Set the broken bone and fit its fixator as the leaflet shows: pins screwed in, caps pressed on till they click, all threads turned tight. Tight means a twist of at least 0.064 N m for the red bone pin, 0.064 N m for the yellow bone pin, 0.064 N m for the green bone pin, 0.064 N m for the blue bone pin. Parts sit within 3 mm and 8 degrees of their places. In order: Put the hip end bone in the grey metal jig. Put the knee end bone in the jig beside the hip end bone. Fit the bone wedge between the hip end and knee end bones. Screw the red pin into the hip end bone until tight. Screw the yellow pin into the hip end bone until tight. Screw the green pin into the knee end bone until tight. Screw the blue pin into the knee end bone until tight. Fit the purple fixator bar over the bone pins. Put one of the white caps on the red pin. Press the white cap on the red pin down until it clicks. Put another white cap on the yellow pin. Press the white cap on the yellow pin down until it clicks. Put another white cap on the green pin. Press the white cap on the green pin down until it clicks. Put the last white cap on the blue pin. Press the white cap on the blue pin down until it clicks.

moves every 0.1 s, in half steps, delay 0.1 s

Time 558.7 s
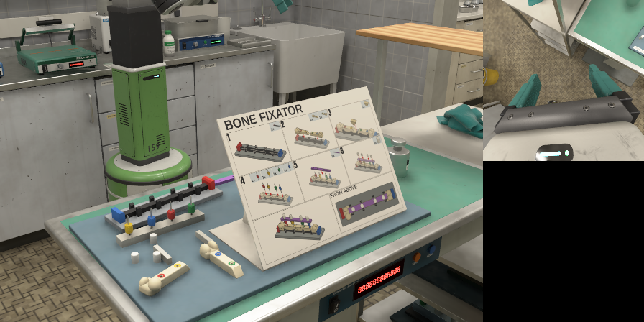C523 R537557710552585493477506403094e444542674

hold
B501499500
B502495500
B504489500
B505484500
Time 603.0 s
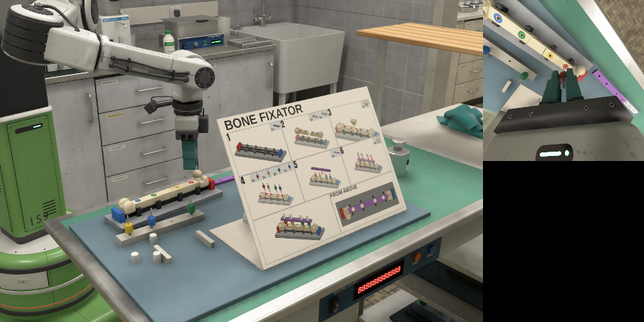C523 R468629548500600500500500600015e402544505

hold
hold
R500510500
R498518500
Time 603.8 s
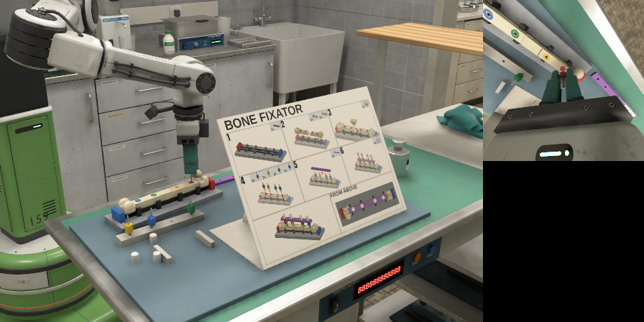C523 R468632549500600500499500600015e404546505

R500508500
R498508500
hold
hold
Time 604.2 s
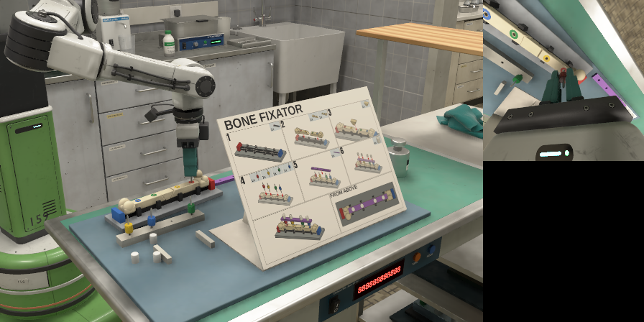C523 R468634549500600500500500600015e403547505

hold
R500504500500544500500
R500504500500590500500
R500504500500610500500e494530502
R500504500500612500500
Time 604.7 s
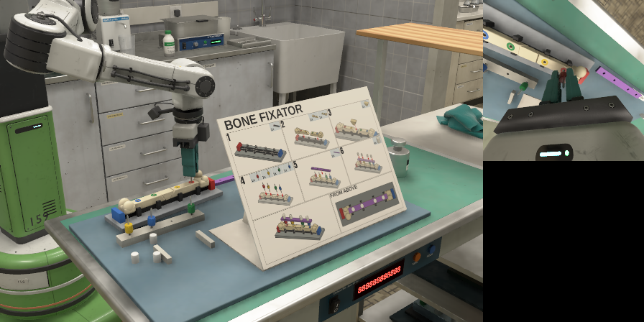C523 R468634549500600500530500595015e403548505

R500504500500612500500
R500504500500612500500
R500504500500612498500e490534504
R500504500500614498500
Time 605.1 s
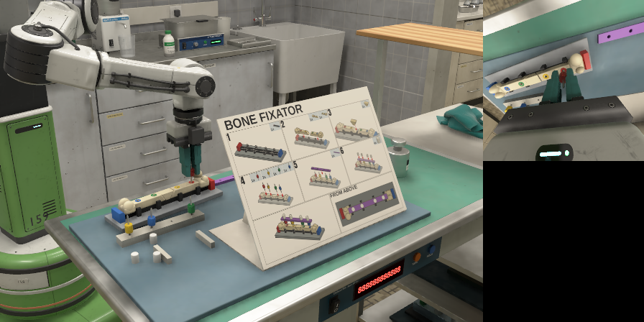C523 R468634549500600500590500544015e401554506

R500504500500614498500
R500504500500612498500e488538506
R500504500500612498500
R500504500502612498500
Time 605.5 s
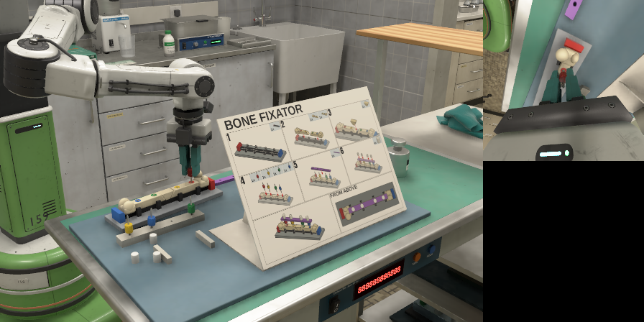C523 R468634549500600500596500474015e399561506

R500504500502612498500
R500504500500612500500e490544510
R500504500500614500500
R500504500500614498500
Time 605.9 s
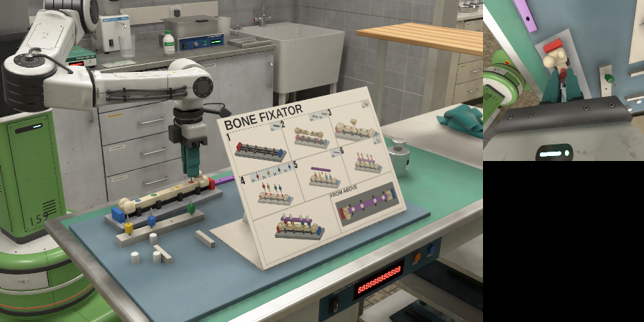C523 R468634549500600500538500408015e397568508

R500504500500612498500
R500504500500612498500
R500504500500612500500e490550518
R500504500500612500500
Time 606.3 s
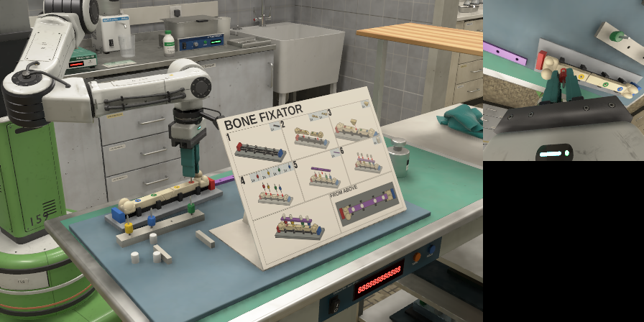C523 R468634549500600500458500409015e395576511

R500504500500612500500e496524510
R500504500500614498500e498514506
R500504502500614498500e500504502
R500504502500612500500e500504502
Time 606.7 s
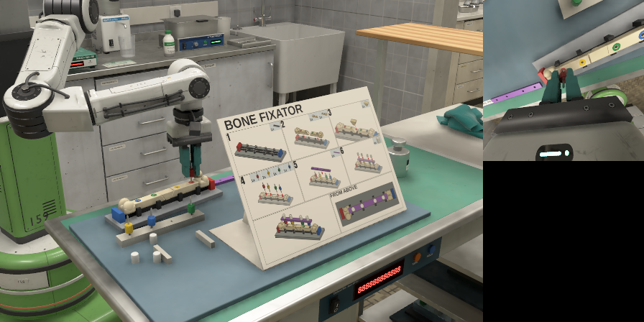C523 R468634549500600500405500468015e394583513

R500504500500612500500e502498500
R500504500500612500500
R500504500500612500500
R500504500500606500510
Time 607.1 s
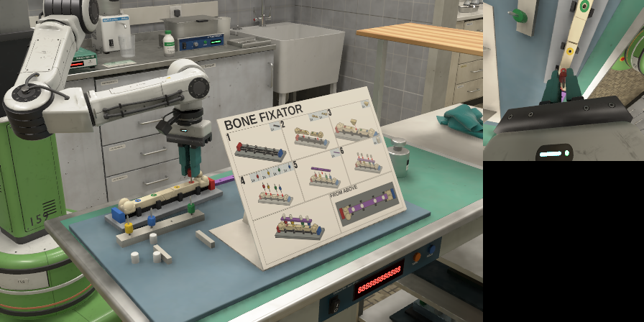C523 R468634549500600500408500538015e394584514

R500504500500576500509
R500504500500542500500
R500504502500518500500
R500500500
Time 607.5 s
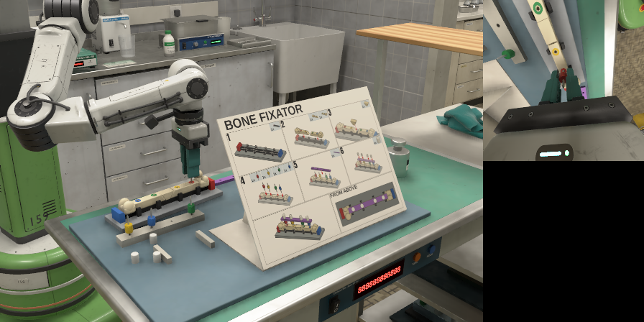C523 R468634549500600500450500587021e393590517

R500498500
hold
hold
hold
R500500500500456500500
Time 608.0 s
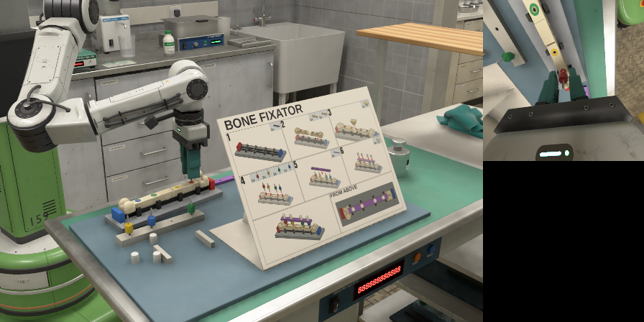C523 R468635549500600500452500588024e393591517

R500500500500410500500
R500498500500392500500
R500498500500392500500
R500498500500390500500
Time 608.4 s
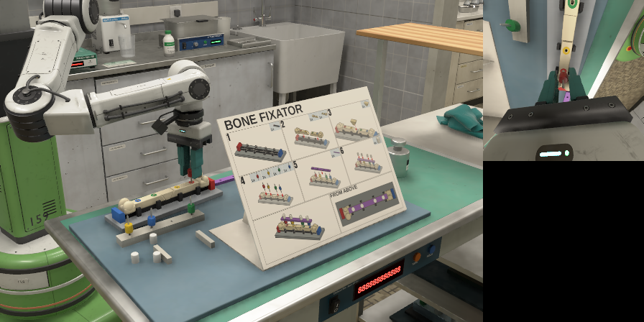C523 R468635549500600500410500544024e394584514

R500500502500390500500
R500500500500390500500
R500500500500390500500
R498498500500390502500e508466490
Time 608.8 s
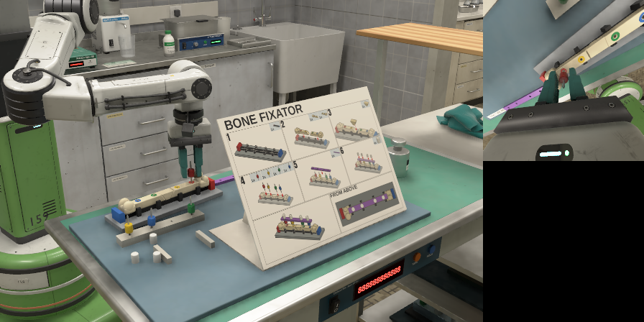C523 R468635549500600500406500466024e396574510

R498498500500390502500
R500500500500390500500
R500500500500390500500
R500498500500390500500
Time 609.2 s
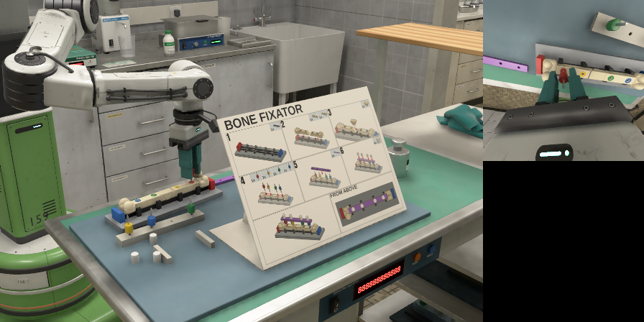C523 R468635549500600500460500408024e397566508

R500498500500392500500
R500500500500392500500e512474498
R500500502500390502500
R500500502500390502500
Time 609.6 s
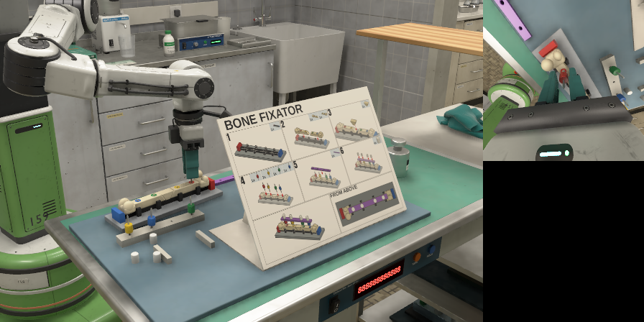C523 R468635549500600500538500408024e400559506

R500498500500390500500
R500500500500390500500e506478498
R500498500500390500500
R498500500500390502500
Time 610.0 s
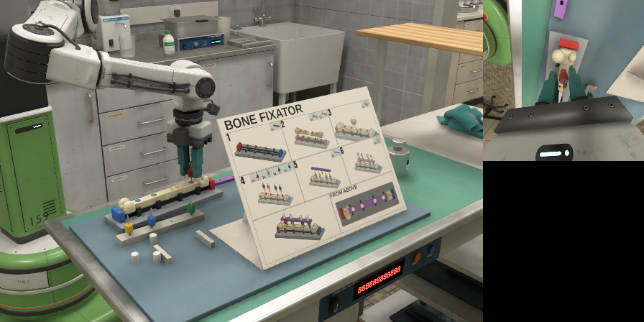C523 R468635549500600500593500464024e402553506

R500498500500396502476
R500500500500426500500
R500500500500460500500
hold
